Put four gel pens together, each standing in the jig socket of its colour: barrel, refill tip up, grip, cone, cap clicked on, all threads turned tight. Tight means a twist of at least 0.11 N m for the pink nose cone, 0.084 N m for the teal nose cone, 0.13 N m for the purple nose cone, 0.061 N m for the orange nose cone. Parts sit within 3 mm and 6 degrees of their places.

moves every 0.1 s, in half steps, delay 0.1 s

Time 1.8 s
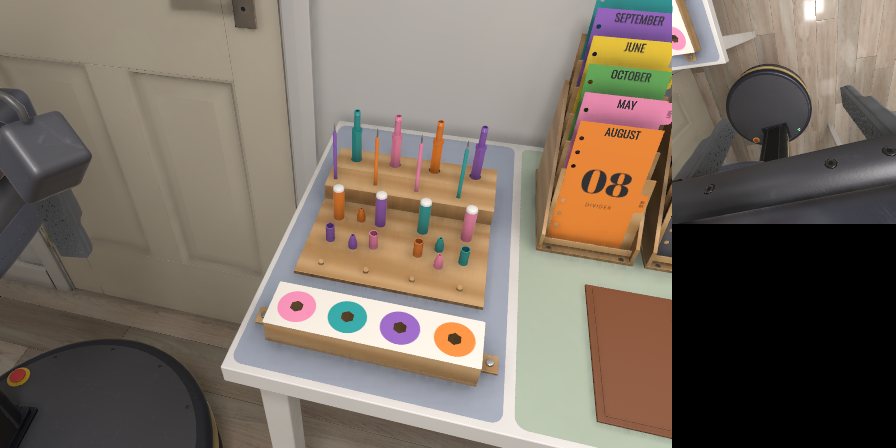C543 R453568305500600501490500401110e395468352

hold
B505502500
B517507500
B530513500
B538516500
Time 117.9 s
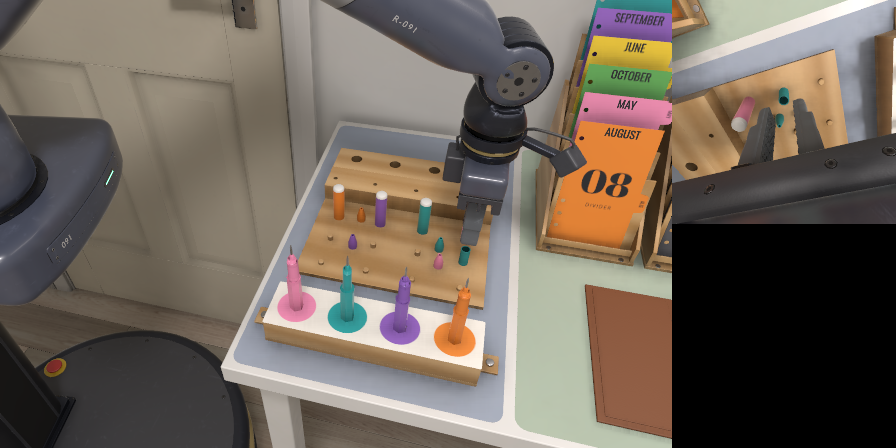C543 R541623378499600500473500404022e473513377

hold
hold
R498498498
hold
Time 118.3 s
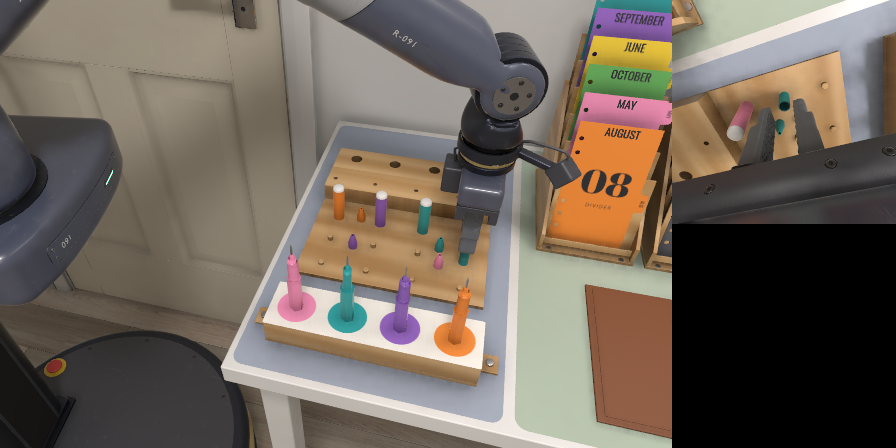C543 R540625379499600500473500404022e474514377

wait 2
R498508498
R500520498500500498500
R500528500
R498528500
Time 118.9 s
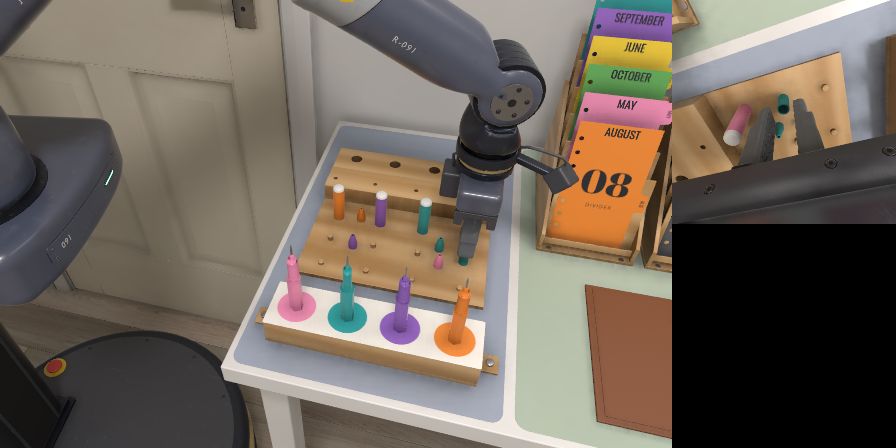C543 R541628378500600500473500404022e475516377

R498522500
R498514498
R498506498
hold
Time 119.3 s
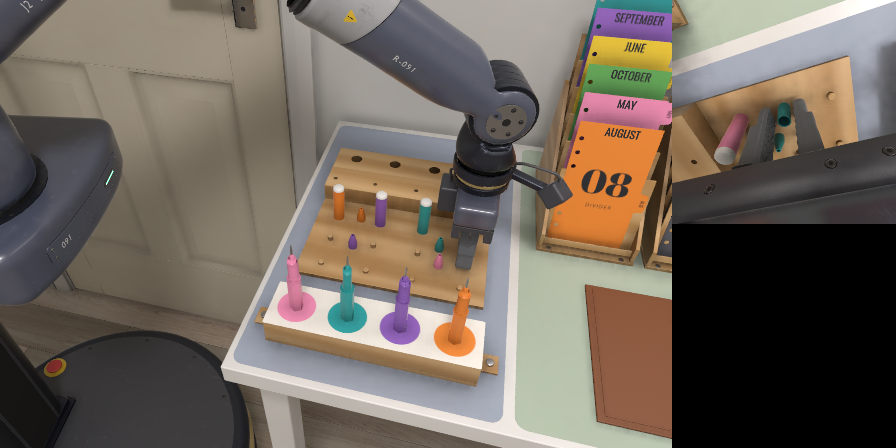C543 R541633379500600500473500404022e476519377

hold
R498500500500500500488
hold
hold
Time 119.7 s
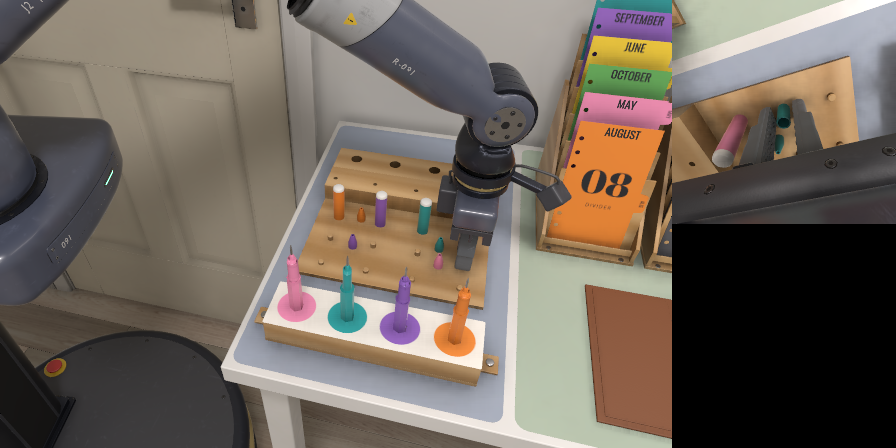C543 R540633379500600500473500404016e476519377

hold
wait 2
R500480498
R497460496
R486434490500500498500
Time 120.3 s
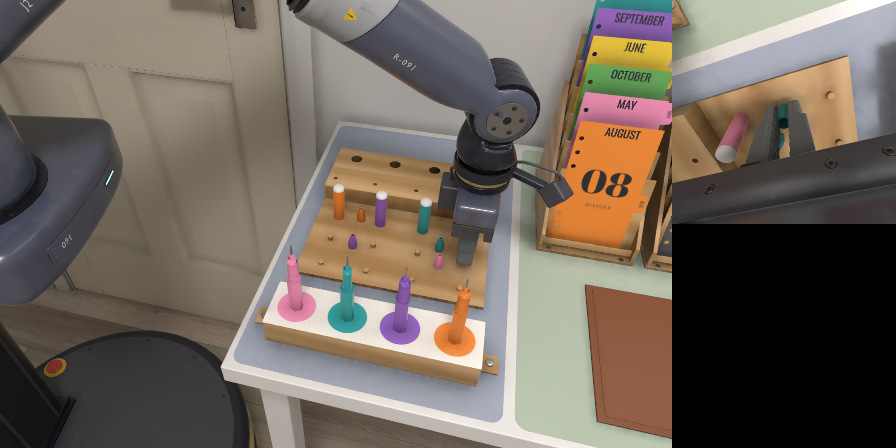C543 R541631378500600500473500404012e476518377

R473418482499500496500
R457416472499500492500
R443424462497500492500
R434430456497500492500
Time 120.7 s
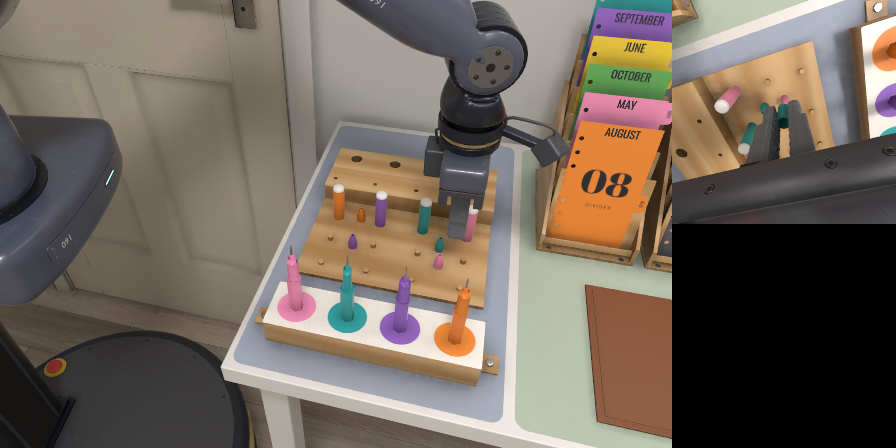C543 R534614374504600499473500404012e468503375

R430436452499500492500
R425440451499500494500
R425442451497500494500
R428448453497500492500
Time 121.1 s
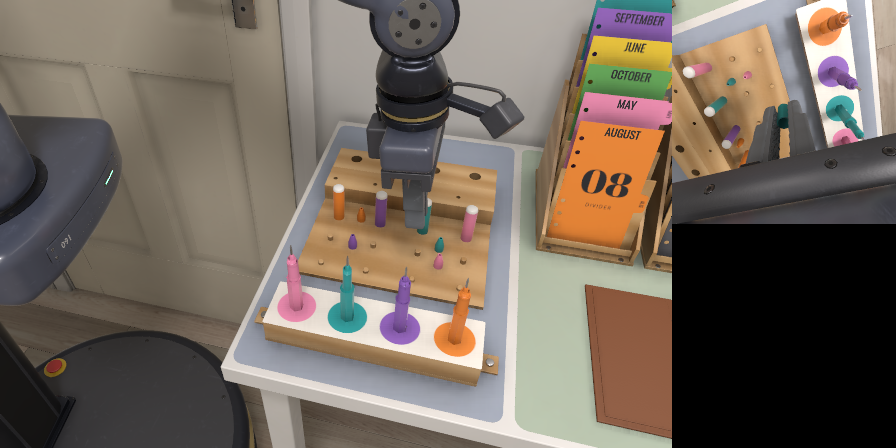C543 R518600364510599498473501404012e452486371

R428454453497500492500
R434472456497500494500
R445492462499500494500
R464516475499500494500
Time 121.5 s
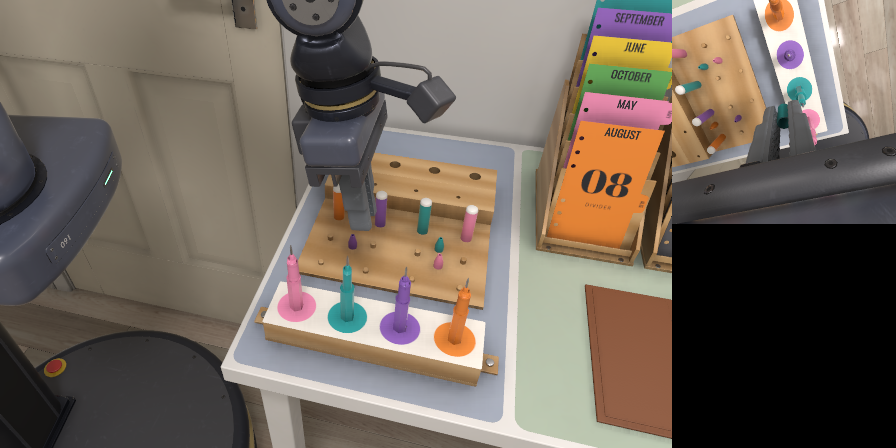C543 R504593354516599496473500404012e436476368

R482532487497500494500
R493530495
R498520498
R498510500
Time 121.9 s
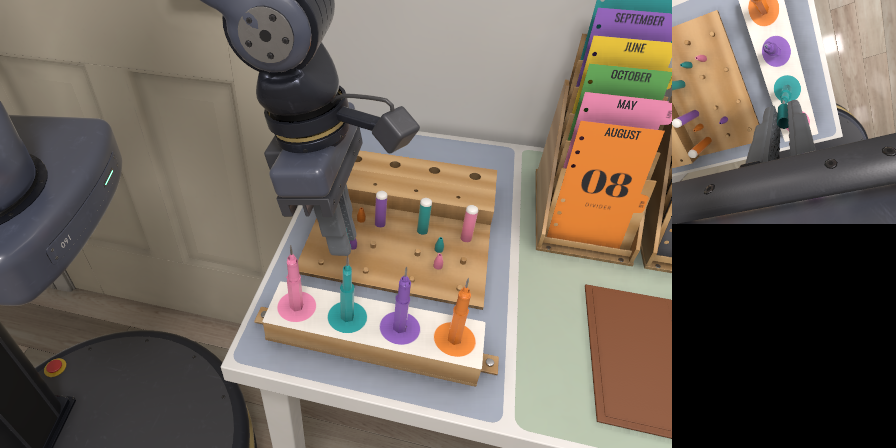C543 R500598351519598495473500404012e435475366

hold
hold
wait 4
R500506500
R500516500
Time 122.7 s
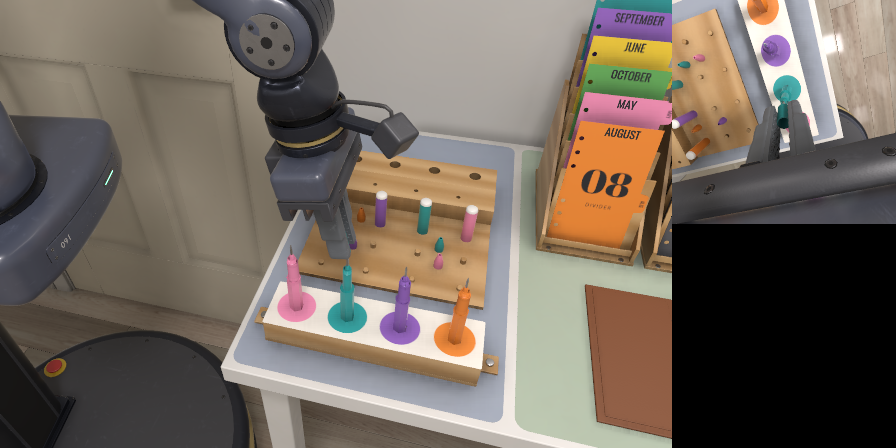C543 R500599351519598495473500404012e436476366

R500522500
R498524500
R498518500
R498510498
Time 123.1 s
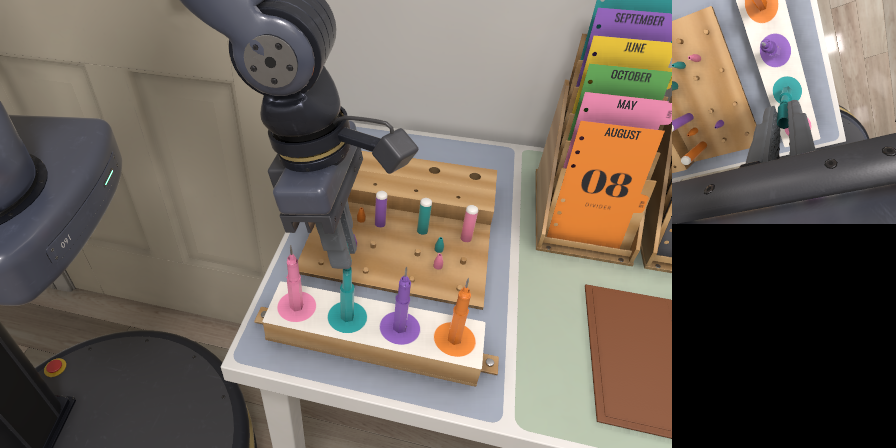C543 R500603351519598495473500404012e440478365

R498506498
R500502498
R502500500
R504500499
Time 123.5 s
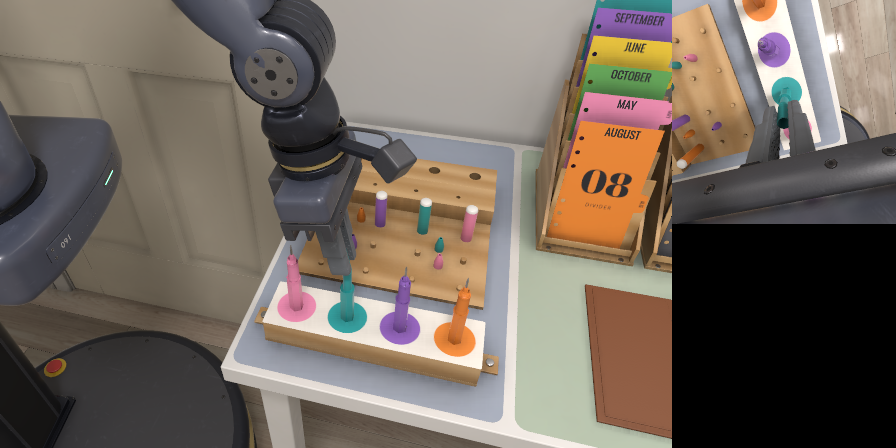C543 R500605351519598495473500404012e441479365

R506500497
R506500497
R502500498500500502500
R500502500501500506500
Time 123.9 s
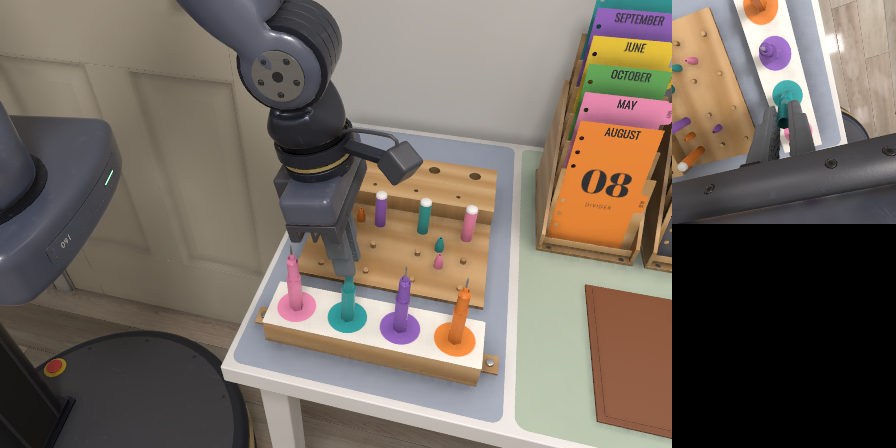C543 R501605351519598495473500404012e442479365

R498504500504500514500
R496506501507500521500
R496510501507500521500
R496516501505500517500
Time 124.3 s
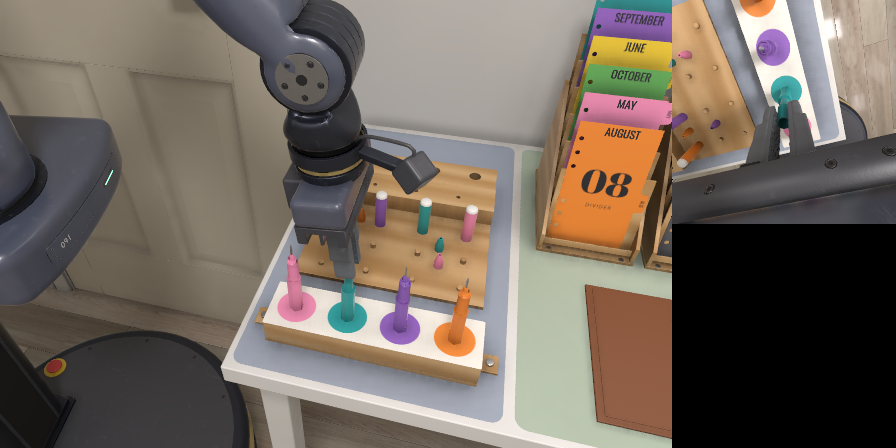C543 R501606351509600498473500404012e445481364

R498520500502500512500
R498522500501500504500
R498520498
R498516498
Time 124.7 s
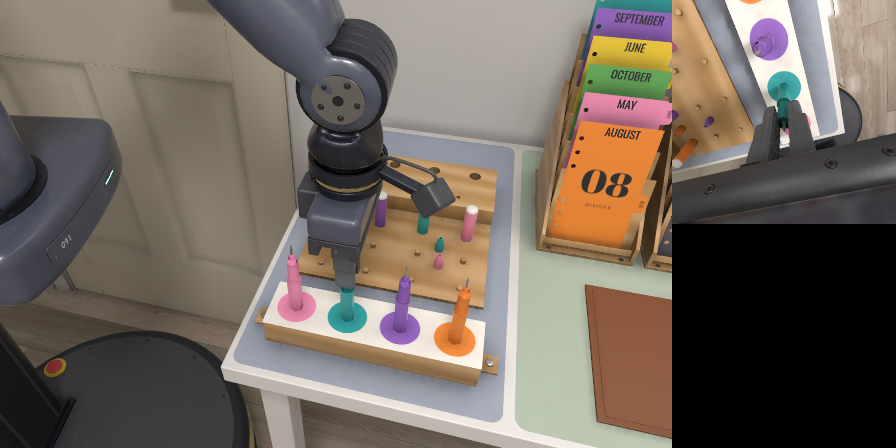C543 R501610351500600500473500404012e450485363

R500508500
R498502500500500500510
R498500500
hold
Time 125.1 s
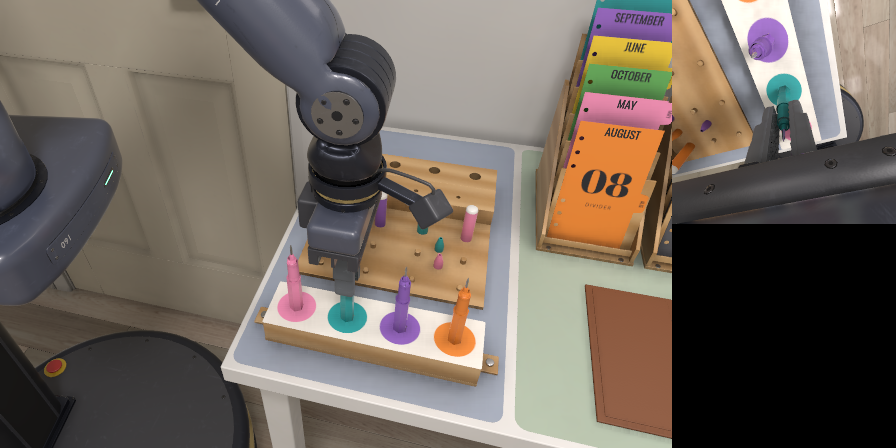C543 R501613351500600500473500404018e451487362

hold
hold
hold
R498480498
R498458498
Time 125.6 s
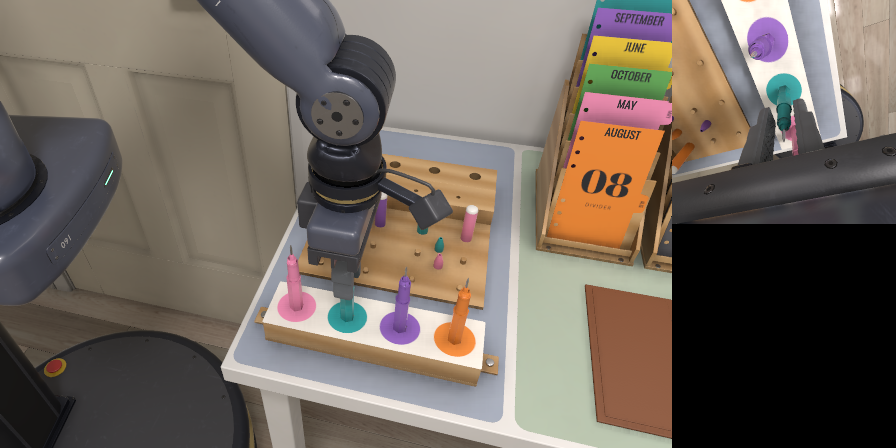C543 R501613351500600500473500404022e451487362

R500430500500498500500
R500408500500494500500
R498396502500486500500
R498402511500480500500
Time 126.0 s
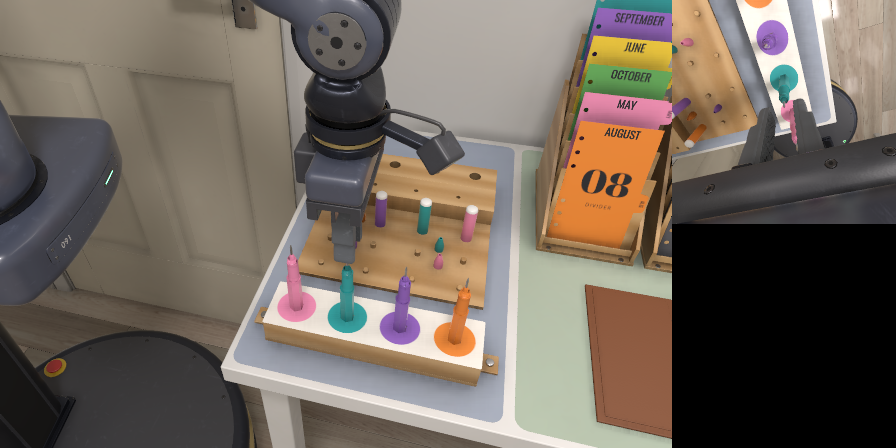C543 R501596351500600500477500403022e443480364

R500436540500478500500
R505476568500478500500
R505526580500478500500
R506562576502478500500
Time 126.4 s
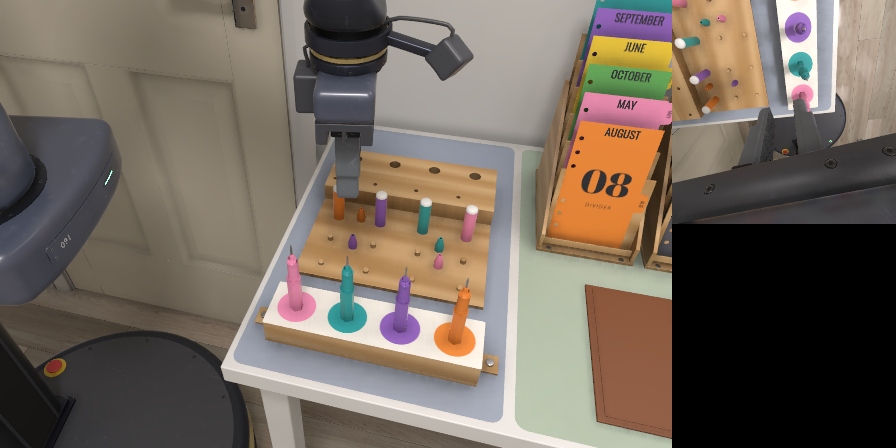C543 R502585362500600500493500400022e435475369

R505580570502478500500
R502582566500478500500
R502584564500478500500
R503582556500478500500
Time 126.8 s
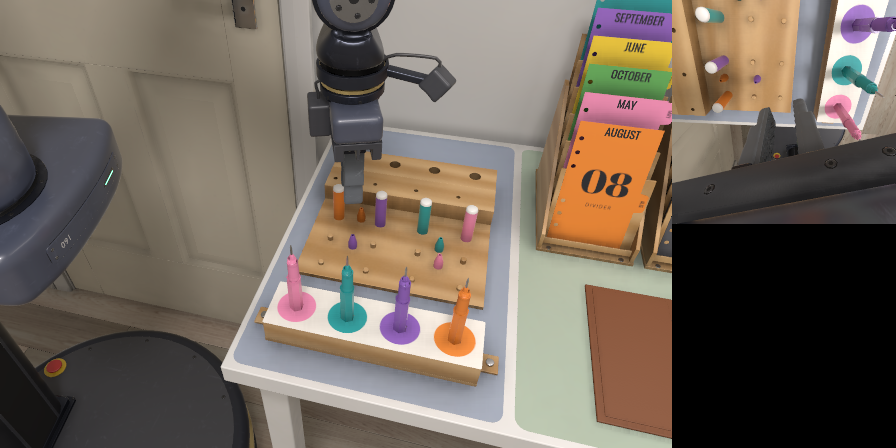C543 R503603377500600500510500401022e444480375

R503578544502476500500
R501568530502478500500
R499558518502482500500
R500546510500484498500
